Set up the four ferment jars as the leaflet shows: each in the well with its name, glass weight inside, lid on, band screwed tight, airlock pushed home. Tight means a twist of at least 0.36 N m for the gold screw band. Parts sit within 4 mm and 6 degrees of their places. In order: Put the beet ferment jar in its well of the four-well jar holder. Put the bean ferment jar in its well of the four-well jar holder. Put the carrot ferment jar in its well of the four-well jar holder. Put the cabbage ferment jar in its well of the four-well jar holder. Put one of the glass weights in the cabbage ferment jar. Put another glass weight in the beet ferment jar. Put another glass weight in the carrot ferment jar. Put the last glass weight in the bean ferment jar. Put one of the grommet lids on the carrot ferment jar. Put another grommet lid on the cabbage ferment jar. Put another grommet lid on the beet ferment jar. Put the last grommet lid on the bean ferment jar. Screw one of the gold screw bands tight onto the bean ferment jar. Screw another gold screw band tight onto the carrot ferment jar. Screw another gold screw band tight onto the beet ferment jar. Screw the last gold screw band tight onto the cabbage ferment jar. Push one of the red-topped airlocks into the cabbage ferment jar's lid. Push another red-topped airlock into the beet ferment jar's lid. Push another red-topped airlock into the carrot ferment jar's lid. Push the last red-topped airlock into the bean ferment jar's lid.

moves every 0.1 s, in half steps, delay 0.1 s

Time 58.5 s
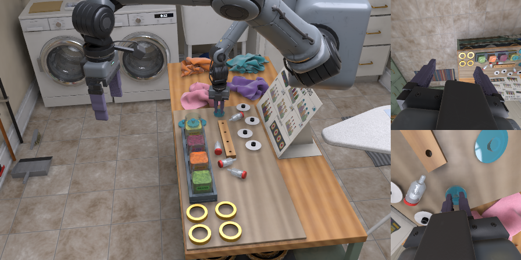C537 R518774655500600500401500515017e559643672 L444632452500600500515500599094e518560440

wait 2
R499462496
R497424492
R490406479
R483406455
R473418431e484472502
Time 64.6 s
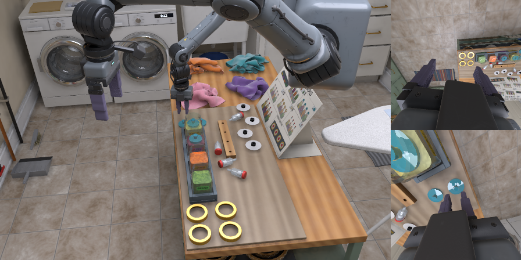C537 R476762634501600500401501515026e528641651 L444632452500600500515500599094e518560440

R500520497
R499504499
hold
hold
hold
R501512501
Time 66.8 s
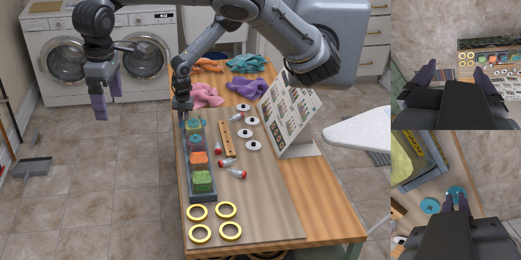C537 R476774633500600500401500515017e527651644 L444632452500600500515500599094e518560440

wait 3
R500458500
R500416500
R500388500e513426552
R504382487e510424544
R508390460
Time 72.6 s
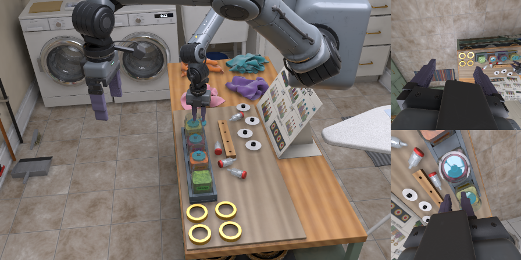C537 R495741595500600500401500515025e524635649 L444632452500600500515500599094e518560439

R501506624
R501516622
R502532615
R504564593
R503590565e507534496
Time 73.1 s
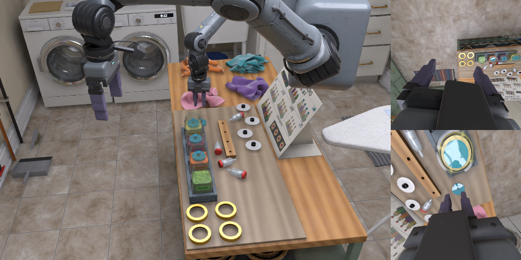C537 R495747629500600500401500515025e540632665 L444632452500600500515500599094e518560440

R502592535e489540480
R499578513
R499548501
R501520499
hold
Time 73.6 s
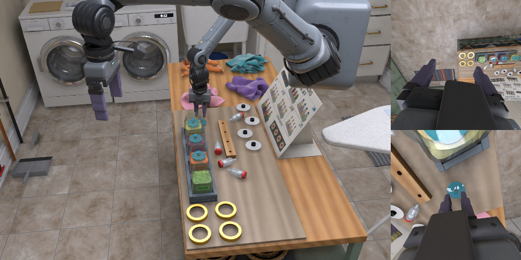C537 R496766636500600500401500515025e539642661 L444632452500600500515500599094e518560440

hold
hold
hold
R500512500
R499526499
R500532497
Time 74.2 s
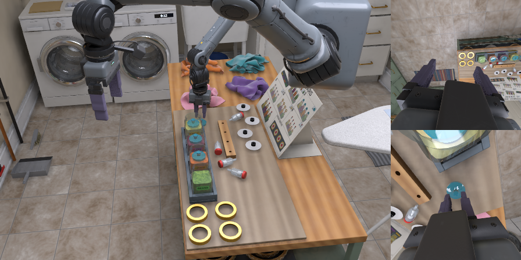C537 R496767636500600500401500515025e539643661 L444632452500600500515500599094e518560440

R499530499
R501518501
R500506500
hold
hold
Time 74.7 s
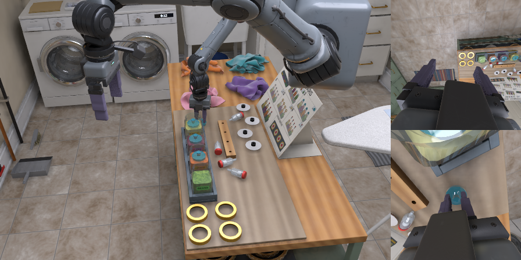C537 R496773635500600500401500515025e538647658 L444632452500600500515500599094e518560440

hold
hold
R500500500500500500475
hold
hold
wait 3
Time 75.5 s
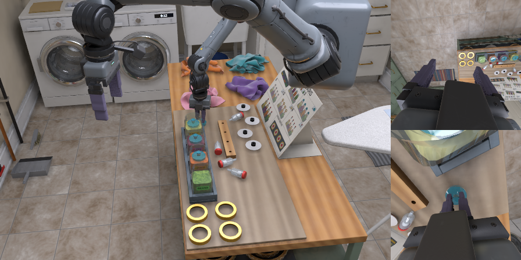C537 R496773635500600500401500515016e538647658 L444632452500600500515500599094e518560440

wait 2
R500458500
R499416499
R496390499e519434538
R500384486e514432531
R501390459
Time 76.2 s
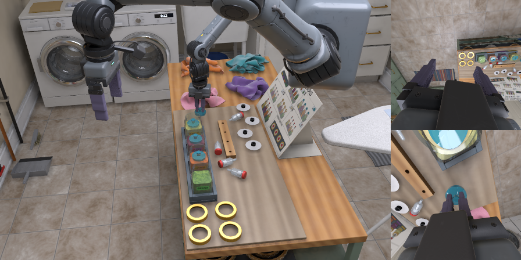C537 R495755635500600500401500515016e541637664 L444632452500600500515500599094e518560440

R501406431
R501438402
R500468385
R500486374e434508444
R500492374e432508436
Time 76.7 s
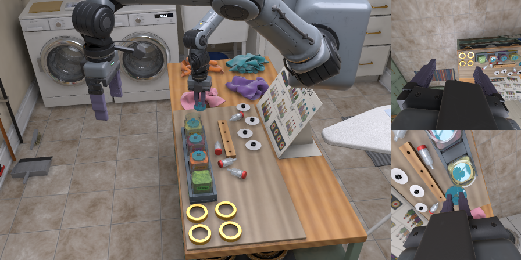C537 R496737611500600500401500515016e536630663 L444632452500600500515500599094e518560440

R500494374e433514426
R502496376e437518419
R502494376
R499494376
R500496377
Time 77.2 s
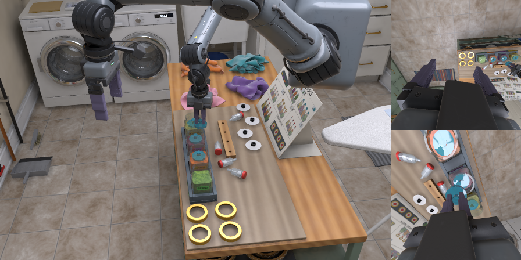C537 R496735576500600500401500515016e519634641 L444632452500600500515500599094e518560440

R502494376e457510393
R502494376e458488383
R499494376e468486381
R499492376e482500381
R502496381e493510387
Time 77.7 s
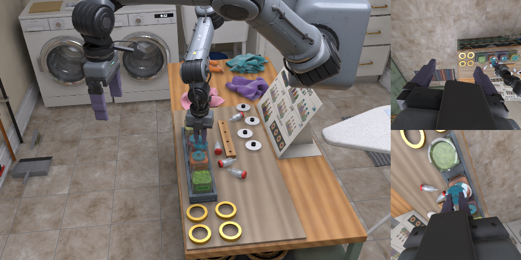C537 R497734541500600500401500515016e507634610 L444632452500600500515500599094e518560440

R502510404e502514407
R501522434e506516431
R500522466
R500518492
R499510501
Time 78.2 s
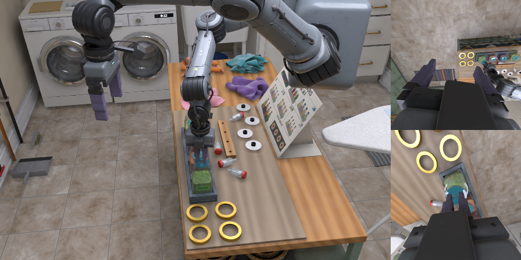C537 R497737521500600500401500515016e508638587 L444632452500600500515500599094e518560440

R499504501
hold
hold
R500500500
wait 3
R500508500
R501520499
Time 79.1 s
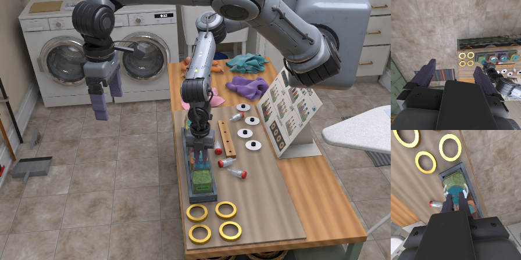C537 R497738522500600500401500515016e508639587 L444632452500600500515500599094e518560440

R503534500
R500544500
R500546500500500500500
R500542500
R500530500
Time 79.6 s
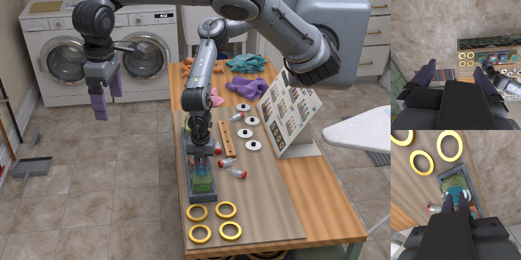C537 R497748522501600500401501515016e510645585 L444632452500600500515500599094e518560440

R500516500
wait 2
R500500500
hold
R500500500500500500510
R500500500500500500509
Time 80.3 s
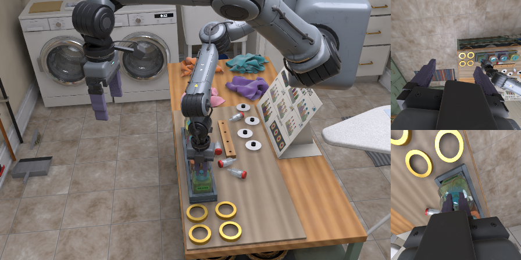C537 R497753521501600500401501515016e511647584 L444632452500600500515500599094e518560440

hold
hold
hold
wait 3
R500474500
R504448504
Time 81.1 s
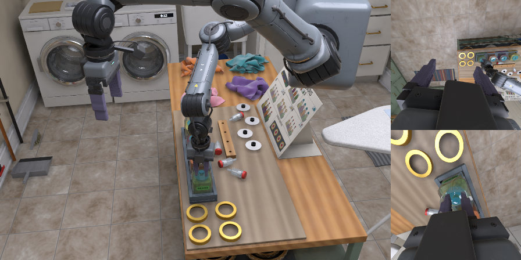C537 R497753522501600500401501515025e511647584 L444632452500600500515500599094e518560440

R519442527e482462538
R540452551e485470564
R557484573e495494579
R567516586e505510586
R574532590
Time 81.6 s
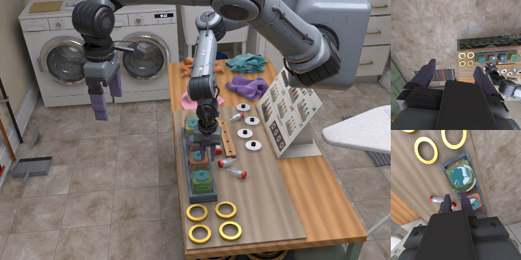C537 R505741532500600500401500515025e508641598 L443632452500600500515500599094e518560440

R574534590
R573534591
R571532590
R573532588e532514576
R573532588e535510576
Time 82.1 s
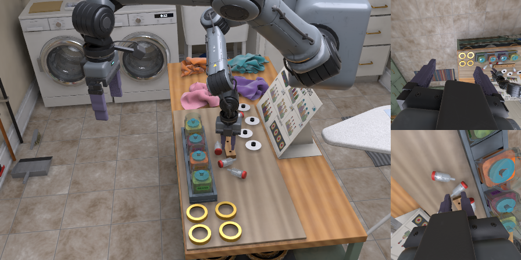C537 R525750557500600500401500515025e514646622 L444632452500600500515500599094e518560439

R571532590
R571532590e569528596
R573532588e597536607
R571534584e613532605
R551544565e594526573
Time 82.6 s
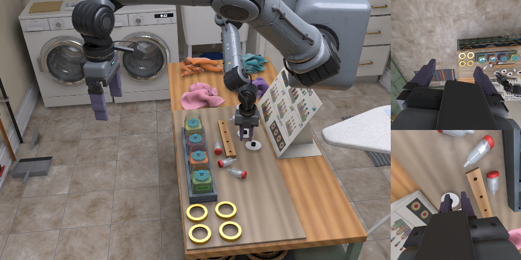C537 R547760584501600500401501515025e537654653 L444632452500600500515500599094e518560439

R531552539e568526539
R511536517e541520518
R503514506e523512508
R499504499
hold
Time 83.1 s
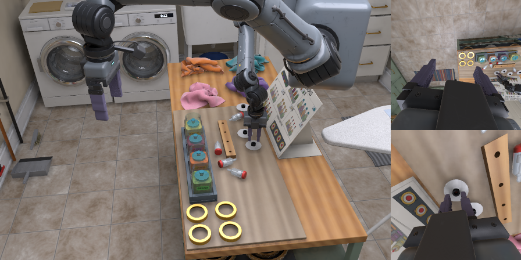C537 R553768592501600500401501515025e547658658 L444632452500600500515500599094e518560440

hold
hold
R500508500500500500507
R499514499
R501514499
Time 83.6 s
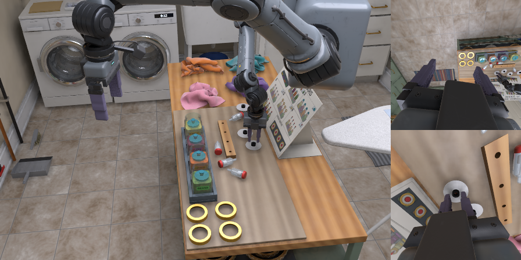C537 R553770592500600500401500515025e547659658 L444632452500600500515500599094e518560440

R501512499
R500520500
R500524500
R501516499
hold
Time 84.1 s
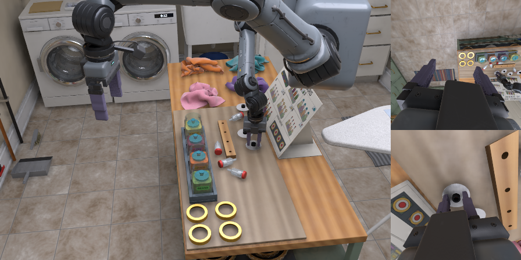C537 R553775592501600500401501515032e548661657 L444632452500600500515500599094e518560440

hold
hold
R499500501501500501468
hold
hold
hold
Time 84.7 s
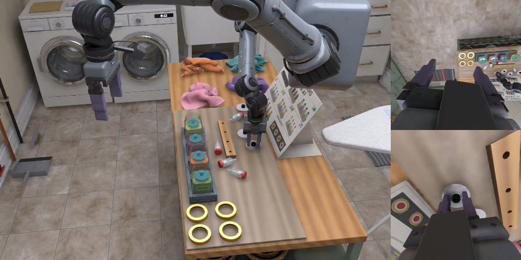C537 R553775592500600500401500515024e548662656 L444632452500600500515500599094e518560440

R501500499
hold
hold
hold
R493458496
R483418489e485466513
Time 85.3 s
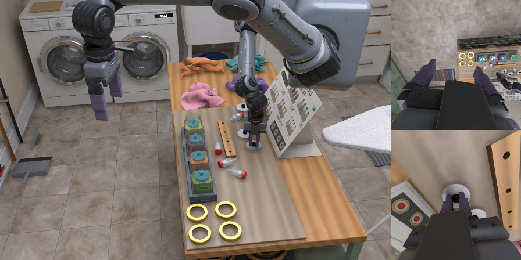C537 R554774591500600500401500515018e548662656 L444632452500600500515500599094e518560440

R457408475500500500500e460466492
R435416455e436476465
R416434440e422484443
R405450434e420484430
R400456430e426480427
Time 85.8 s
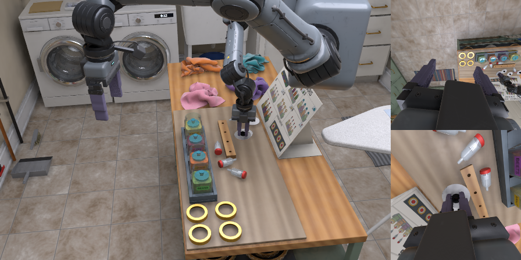C537 R537752580500600500401500514018e536655651 L444632452500600500515500599094e518560440

R400456430e432474427
R400456430e429456421
R400456430e429436419
R402458432e441438420
R405462434e458456425
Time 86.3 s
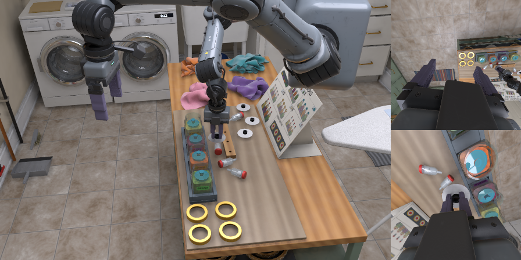C537 R510740561500600500401500514018e516644630 L444632452500600500515500599094e518560440

R422480446
R446500461
R472512480
R491514494
R500510500
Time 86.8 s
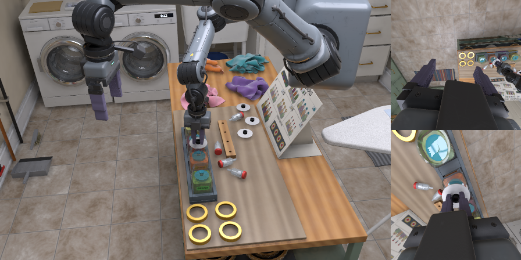C537 R494738550500600500401500514018e509639614 L444632452500600500515500599094e518560440

R500506500
hold
hold
hold
R501510501
R501520501
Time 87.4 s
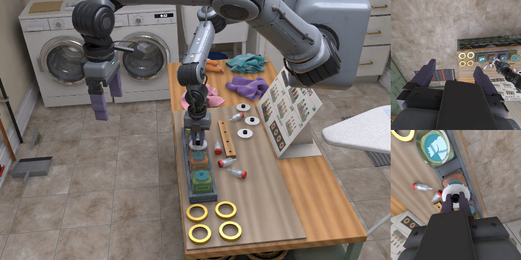C537 R494739550500600500401500514018e509640614 L444632452500600500515500599094e518560439

R501522501
R500520500
R499514499
R500510500
R500506500
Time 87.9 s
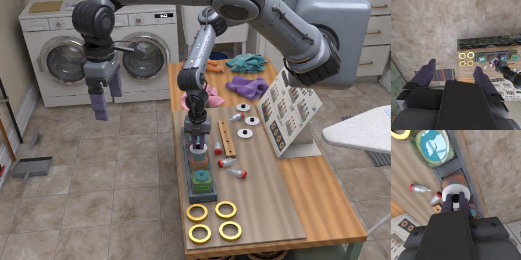C537 R494744550500600500401500514018e510643613 L444632452500600500515500599094e518560439

hold
hold
R500500500501500501514
hold
hold
